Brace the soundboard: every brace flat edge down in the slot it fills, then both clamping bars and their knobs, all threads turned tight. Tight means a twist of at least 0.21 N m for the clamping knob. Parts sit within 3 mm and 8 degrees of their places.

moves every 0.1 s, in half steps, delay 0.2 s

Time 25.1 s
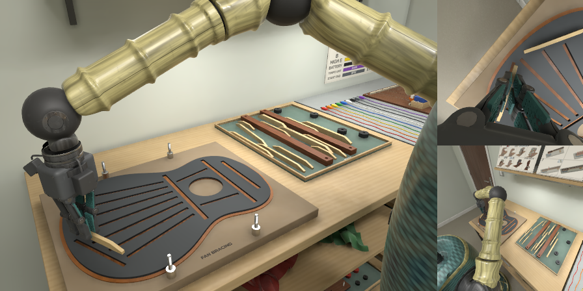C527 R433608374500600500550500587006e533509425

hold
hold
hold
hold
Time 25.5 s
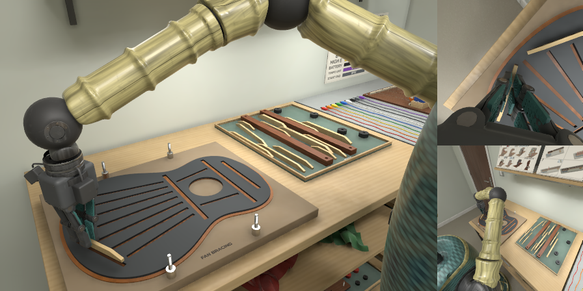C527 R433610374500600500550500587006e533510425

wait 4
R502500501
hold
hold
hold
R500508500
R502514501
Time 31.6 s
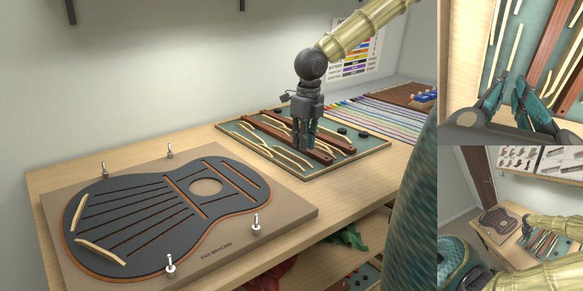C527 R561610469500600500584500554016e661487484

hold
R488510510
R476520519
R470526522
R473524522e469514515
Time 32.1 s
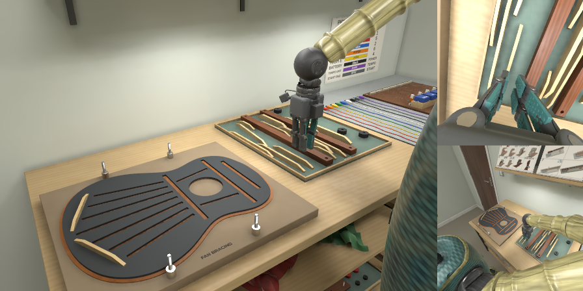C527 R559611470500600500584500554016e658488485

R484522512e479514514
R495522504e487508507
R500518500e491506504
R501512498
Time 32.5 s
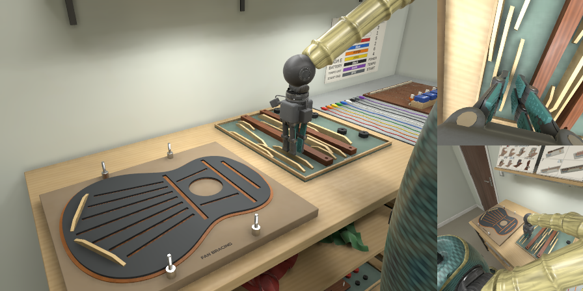C527 R555617474500600500584500554016e652490488

R501506498
hold
R498500499
R498500499500500500484
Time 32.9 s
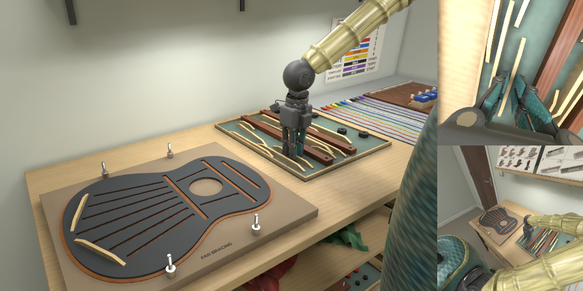C527 R555619474500600500584500554016e651491488

hold
hold
hold
hold
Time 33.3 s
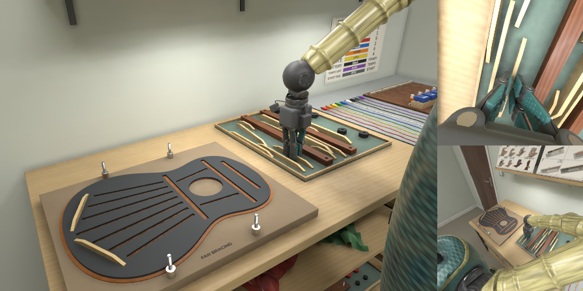C527 R555619474500600500584500554006e651491488

hold
R500476500
R496452498
R484442492500494500500e512484486
R466444484500488500500e491486491
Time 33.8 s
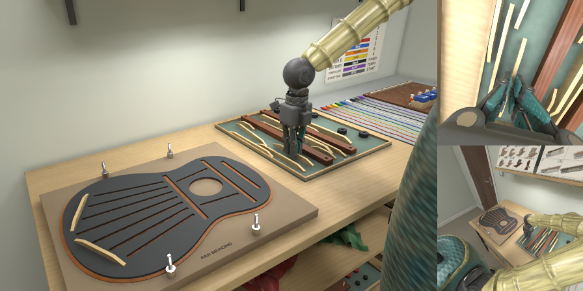C527 R555614474500600500584500554006e654489487

R439456474500480500500e455486494
R417470465500472500500e425490496
R406484459500466500500e408498498
R404492458500466500500e405504499
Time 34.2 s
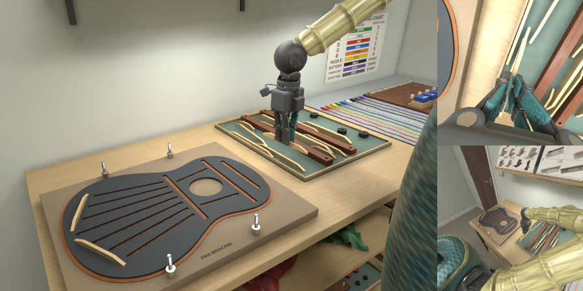C527 R542604469500600500575500566006e645486485

R404496460499466502500e404508497
R404500460499466502500e407512496
R403500457499466502500e407516496
R403500457499466502500e407518491
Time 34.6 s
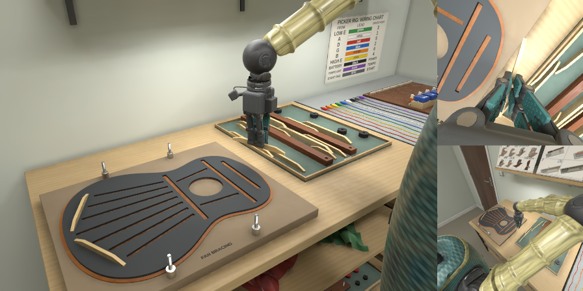C527 R521603460501600500555500583006e623487484

R403502460499466502500e409520488
R403502460501468503500e412524487
R404500458501468503500e413526485
R403500457499466502500e413528481
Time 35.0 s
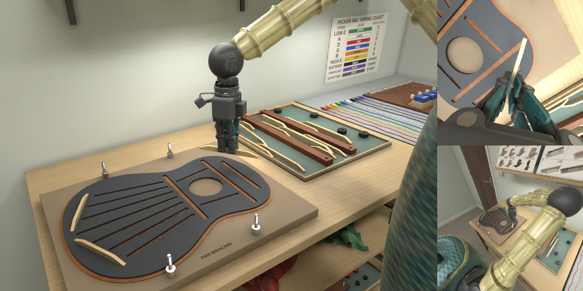C527 R500603450501600500533500595006e602491481

R402500459499466502500e415530477
R404502460501466503500e416534475
R404500460502466501500e418534472
R404500460502466501500e417536469
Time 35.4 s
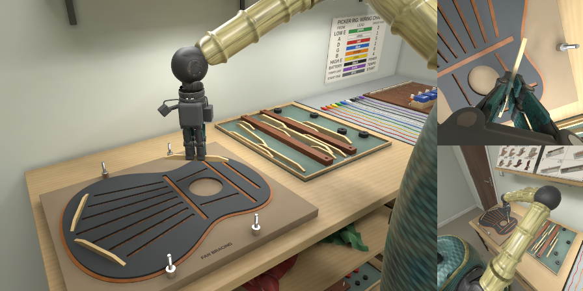C527 R478603441501600500507500600006e583498476

R404502458499468502500e420538467
R404506458499468502500e422542463
R407512462501468503500e423546461
R412518465501470503500e429544460
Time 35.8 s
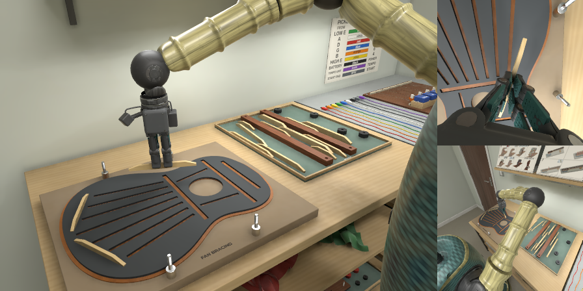C527 R457603432501600499482501598006e564507469

R435524472501480503500e444538468
R459526483501490503500
R479520493501496503500
R494512499
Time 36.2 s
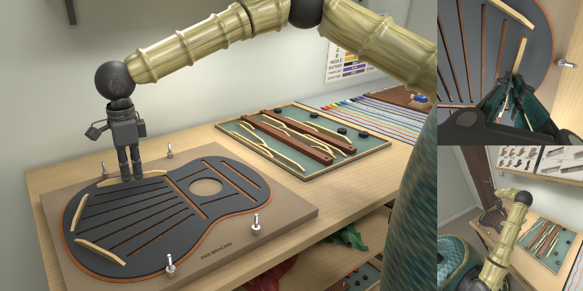C527 R443607426501600500467501594006e553514462

R499506502
hold
R500500500
hold
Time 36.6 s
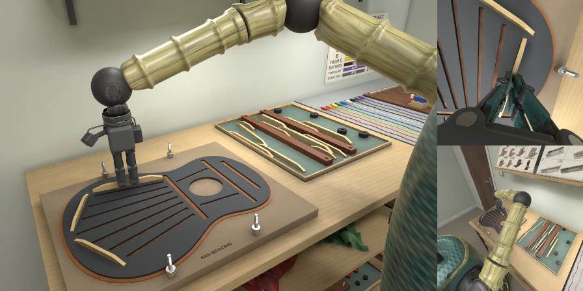C527 R442610425500600500466500594006e551516461

hold
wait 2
R500508500
R500514500
R500514500
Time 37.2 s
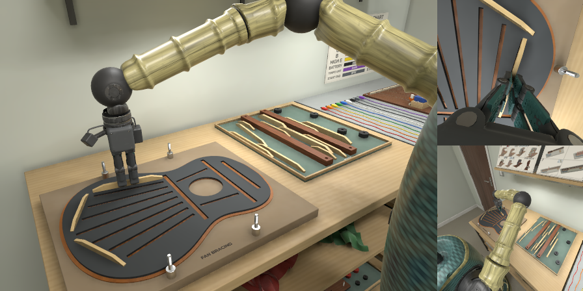C527 R442610425500600500466500594006e551517461

R500510500
R500508500
R500508500
hold
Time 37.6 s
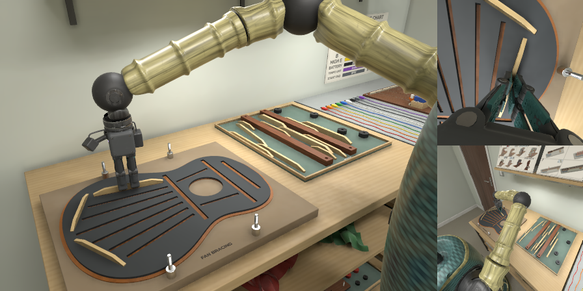C527 R441613425500600500466500594006e550518461

hold
hold
R500500500500500500510
hold
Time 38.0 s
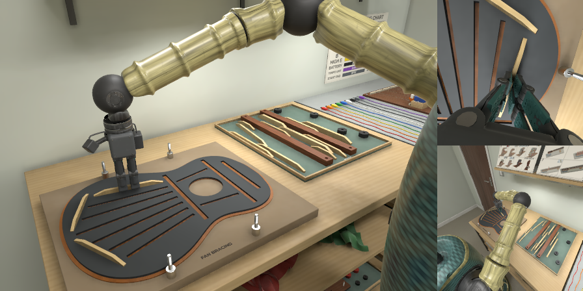C527 R441614425500600500466500594006e550518461

hold
hold
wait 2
R500482500
R502462501e510486503
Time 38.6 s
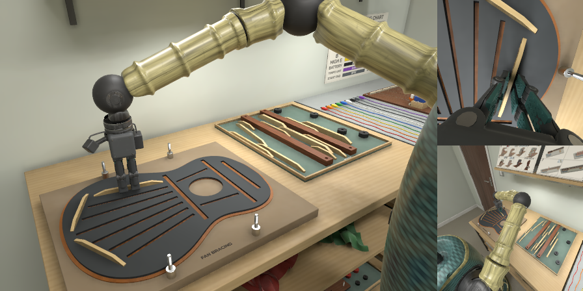C527 R441614425500600500466500594016e550518461

R512444511500506500500e520476509
R525440525500512500500e534464513
R544446546500522500500e551458527
R563460565500532500500e567458540
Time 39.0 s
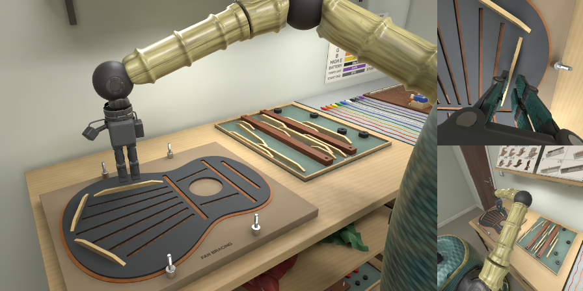C527 R444603428500600500470500595016e555512463

R572476577498538499500e576464545
R575488581498538499500e577468543
R576496579501538498500e575474542
R576498579501538498500e574478539
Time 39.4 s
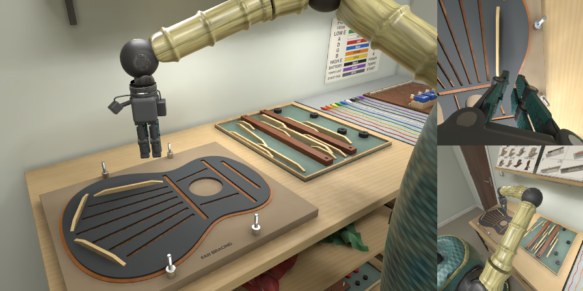C527 R459597444499600500496500600016e571504472

R575500581499538497500e576480536
R575500581498538499500e575482533
R576500579500538500500e577482530
R576498579501536498500e574486526
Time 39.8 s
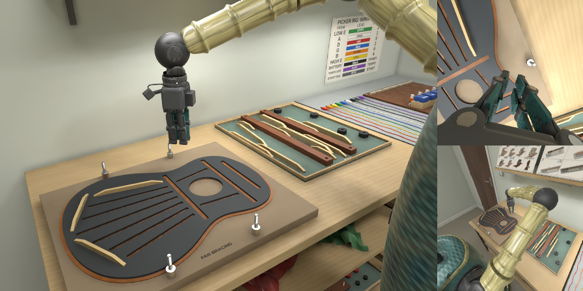C527 R476597462499600499525501597016e588499480

R576498579501536498500e573488525
R574500578501538498500e574490523
R576500579501538498500e571490520
R575498581501536498500e573492516
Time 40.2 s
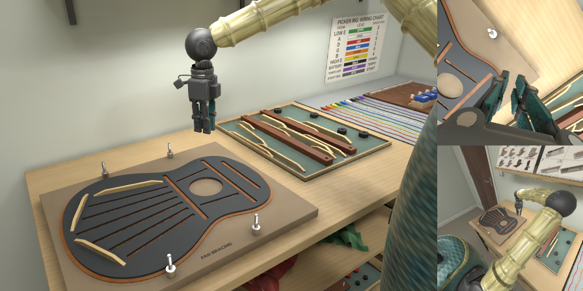C527 R493597479499600500552500586016e605496486

R576498579500536500500e571494515
R574500578500538500500e569498514
R574504578501538498500e566500512
R574510578501538498500e561502510
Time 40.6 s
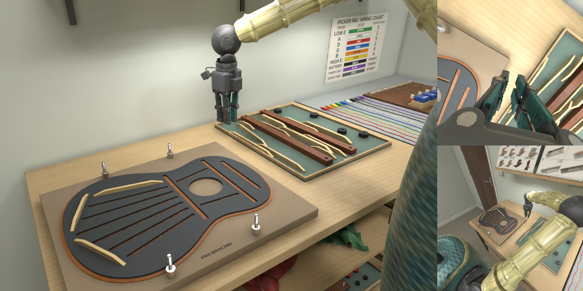C527 R509597497499600500574501567016e622495490

R572522577501536498500e555508511
R567534570500532500500e547514514
R546542550500520500500e529518513
R524544527e510518512
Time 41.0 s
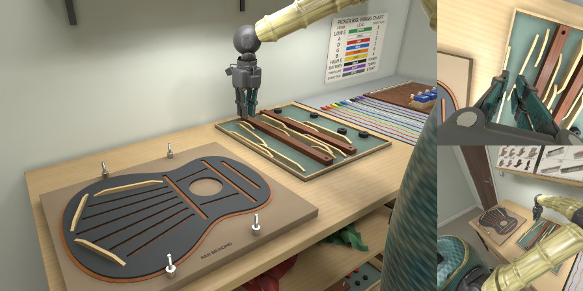C527 R525602514499600500589501545016e634497493

R510532510e498512508
R502518501e495506504
hold
R500502500
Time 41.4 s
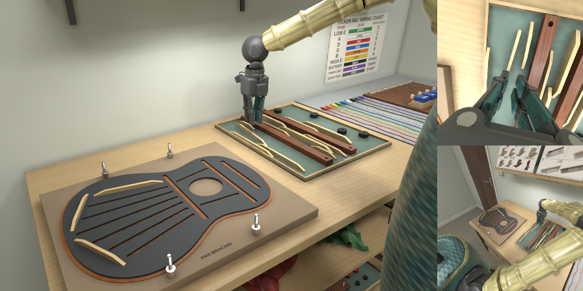C527 R529609518500600500591501542016e636500495

hold
hold
hold
hold
R499500497
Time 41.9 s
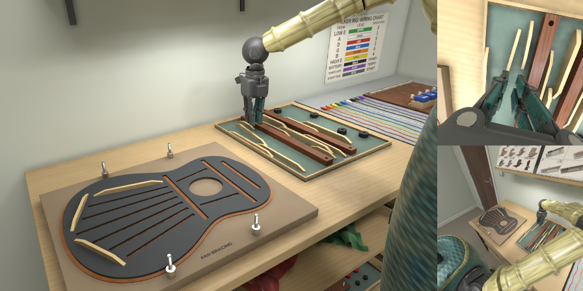C527 R529610518500600500591500542016e636501495

R497500496
hold
hold
hold
R493520496
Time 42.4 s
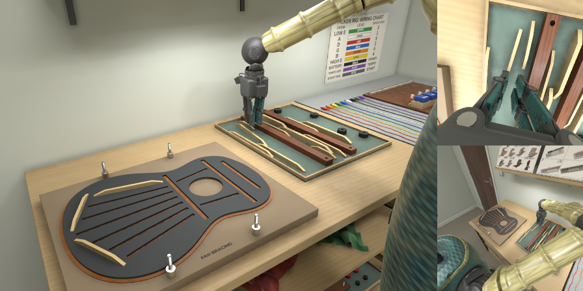C527 R529610517500600500591500542016e635500495

R484540492
R487540495
R496526498
R501516498e497512505
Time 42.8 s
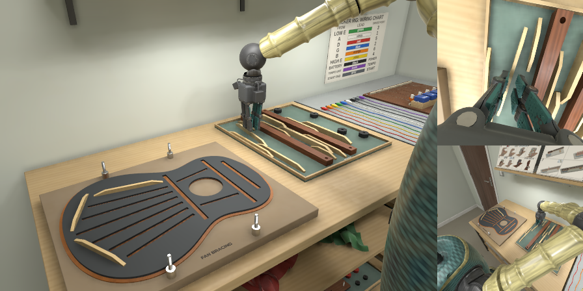C527 R526616516500600500591500542016e631502496

R498512499e499510506
hold
hold
hold
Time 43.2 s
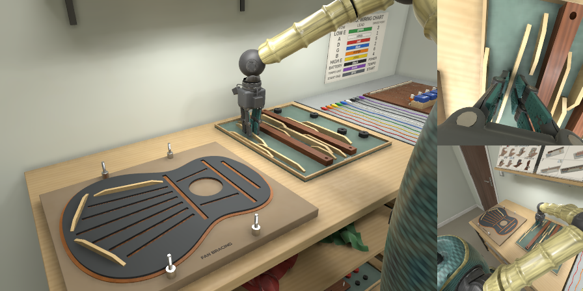C527 R526619516500600500591500542016e631504497

R501500498500500500484
hold
hold
hold
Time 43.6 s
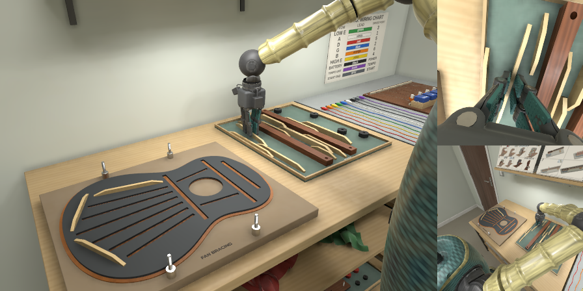C527 R526619516500600500591500542006e631504497

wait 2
R500476500
R498452499
R495434493500498500500e514476487
R489430483501494498500e509478487
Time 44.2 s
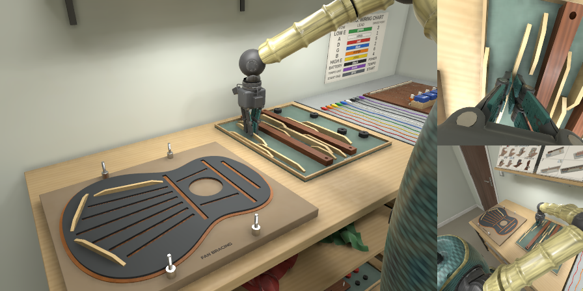C527 R526616516500600500591500542006e632502495

R474432464501482498500
R458440443498470499500
R446456428500464500500e465482486
R440472421500464500500e455490487
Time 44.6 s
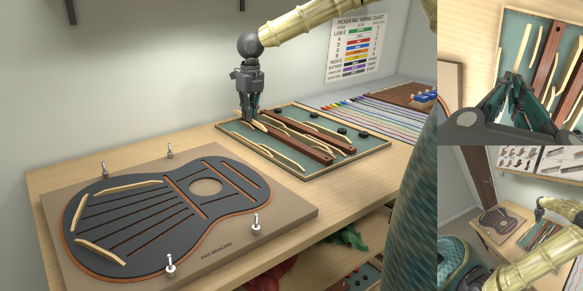C527 R522601511500600500586500551006e631496492

R440488418500464500500e448494488
R439496418498464499500e443498488
R438500417498464499500e441500487
R438500417499464502500e441502487
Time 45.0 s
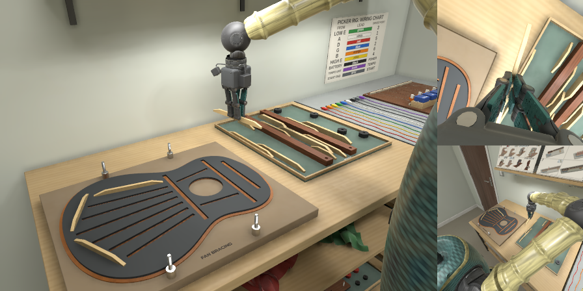C527 R509596493500600501569499573006e620494489

R439500420499464502500e440502484
R439500418499466502500e439506483
R438500417500466500500e437508482
R438500417500464500500e434508479
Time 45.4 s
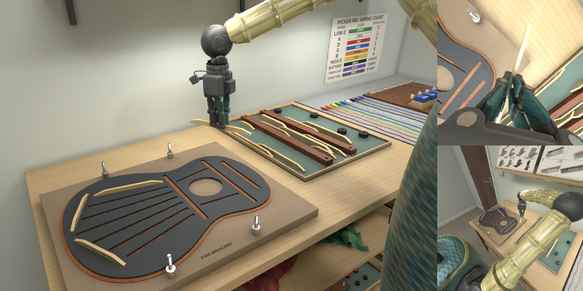C527 R496596475500600500546500589006e606495485

R440500416499464502500e433508478
R439500418499464502500e434510476
R439500418499464502500e433512473
R439502418500464500500e432516471
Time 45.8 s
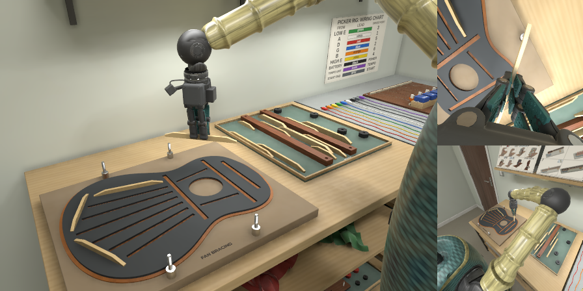C527 R482596457500600500520500598006e590496480

R438498417500464500500e431516468
R438500417499464502500e432518466
R439502418499464502500e434518463
R439502418500464500500e433522460
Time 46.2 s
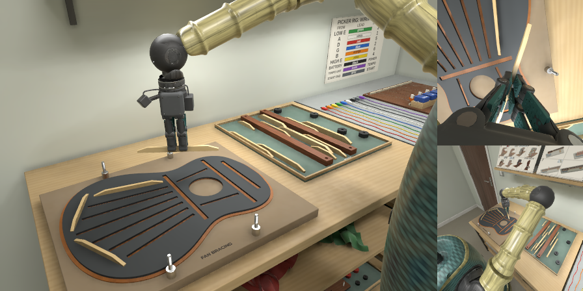C527 R468596439501600500493500600006e575500472

R439508418500466500500e431526459
R440516421499466502500e432530457
R446532426499468502500e438534460
R452544436499474502500e442538465
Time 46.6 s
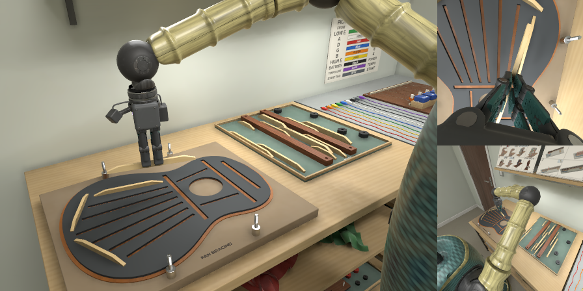C527 R455597421501600500466500594006e559506463

R468548458e458534477
R486544479e476524490
R497530494501500503500e490514497
R498516499
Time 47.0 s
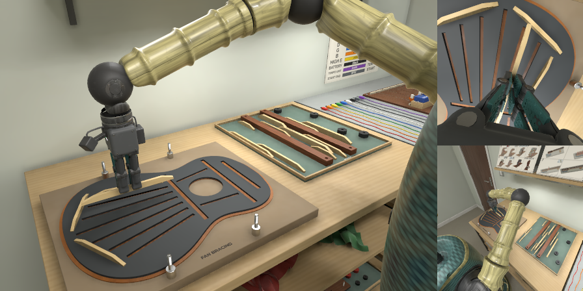C527 R446606409501600500452500588006e550513457

R500506500500500500500
hold
hold
hold
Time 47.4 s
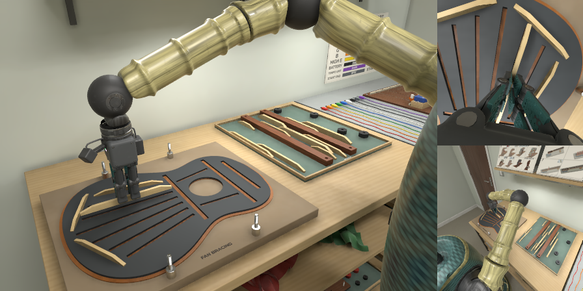C527 R446610408500600500452500588006e549514457

hold
hold
R502500501
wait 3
R500508500
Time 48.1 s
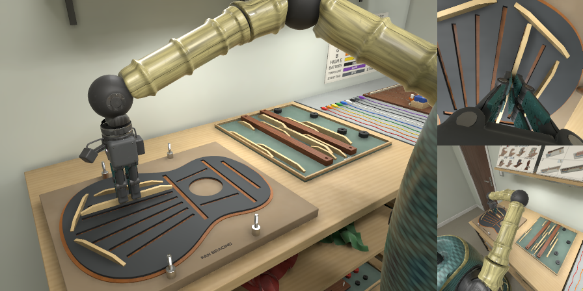C527 R446610409500600500452500588006e549514457

R500516500
R499514497
R501510498
R500508500
R499508502
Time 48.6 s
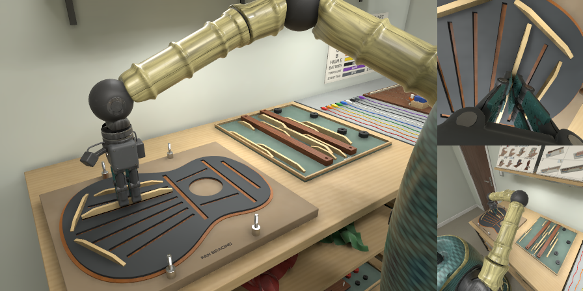C527 R446612408500600500452500588006e549515457

R500506500
hold
hold
hold
